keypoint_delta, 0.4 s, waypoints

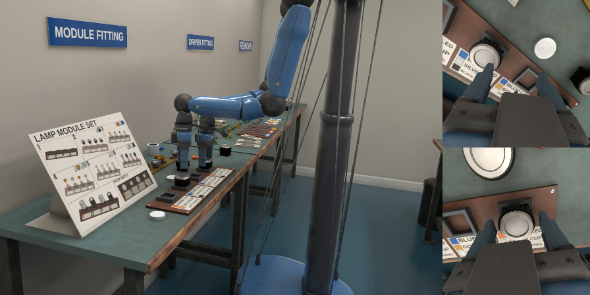R -47 462 1534, 0 100 0, 30 0 95, 74. L -128 423 1374, 0 100 -1, -20 1 98, 74. Base. Camera 1314, 1 25 97, 100 -4 0

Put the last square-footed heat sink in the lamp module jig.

R503467508500500499500500499 L499500510 B500500500
